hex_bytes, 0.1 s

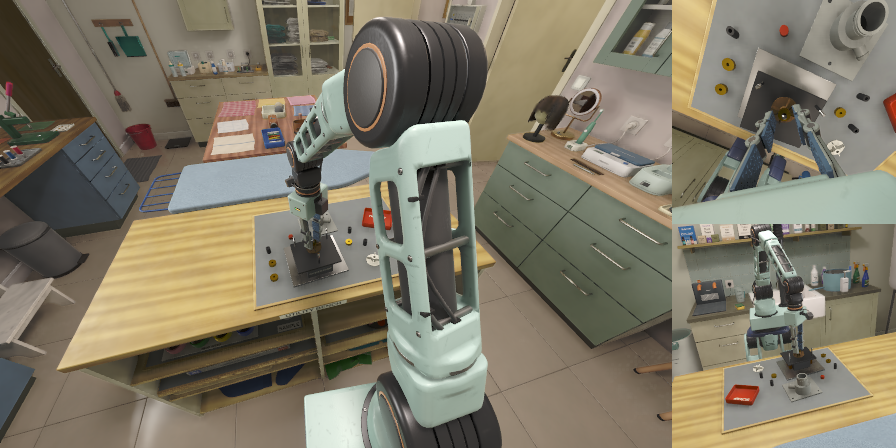R -71 535 490, 0 100 0, 53 0 85, 32. Base. Camera 649, 0 69 72, 100 0 0

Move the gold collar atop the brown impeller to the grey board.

8017FF7F8800800800E25800800800
